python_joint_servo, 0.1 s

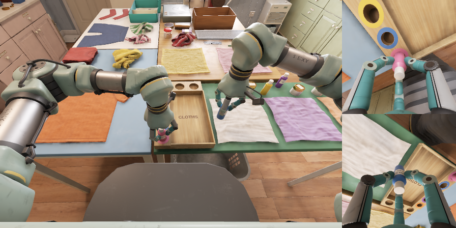R joints 83 43 -76 112 -135 126 114, 458 -199 135, 0 0 -100, -1 100 0, 25, tips 0 -20 146, 19 11 146, -17 10 146. L joints 84 21 -89 120 -133 111 -27, 385 36 77, 2 -2 -100, 1 -100 2, 24, tips 0 21 146, 18 -9 147, -17 -9 146. Torso joints 323. Base. Head 0 52. Camera 102 -1 551, 62 0 -79, 0 -100 0
right.servo_j([1.456, 0.744, -1.322, 1.962, -2.364, 2.196, 1.994])
right.gripper.move(0.025)
right.move_thumb(0.000, -0.020, 0.146)
right.move_index(0.019, 0.011, 0.146)
right.move_middle(-0.017, 0.010, 0.146)
left.servo_j([1.459, 0.368, -1.551, 2.094, -2.323, 1.938, -0.469])
left.gripper.move(0.024)
left.move_thumb(0.000, 0.021, 0.146)
left.move_index(0.018, -0.009, 0.147)
left.move_middle(-0.017, -0.009, 0.146)
torso.move(0.323)
base.move(0.000, 0.000, 0.000)
head.move(0.001, 0.900)

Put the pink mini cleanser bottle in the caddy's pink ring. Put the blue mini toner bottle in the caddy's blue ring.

right.gripper.move(0.010)
right.move_thumb(0.001, -0.010, 0.142)
right.move_index(0.008, 0.003, 0.140)
right.move_middle(-0.008, 0.004, 0.142)
left.servo_j([1.445, 0.366, -1.562, 2.090, -2.337, 1.926, -0.466])
left.gripper.move(0.009)
left.move_thumb(0.000, 0.007, 0.140)
left.move_index(0.002, 0.002, 0.138)
left.move_middle(-0.003, 0.000, 0.139)
